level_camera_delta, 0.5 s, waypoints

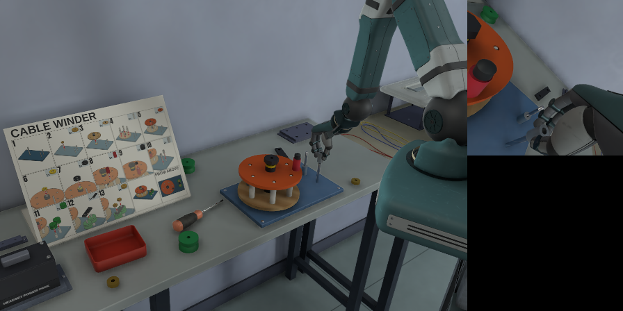R 295 672 1207, 9 99 6, -48 -1 87, 8, tips 15 35 124, 25 60 125, 6 57 125. Base. Camera 787, 2 49 87, 100 -3 0

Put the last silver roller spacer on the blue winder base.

R500511500499502501492t501516494i497492498m500493497 B500500500
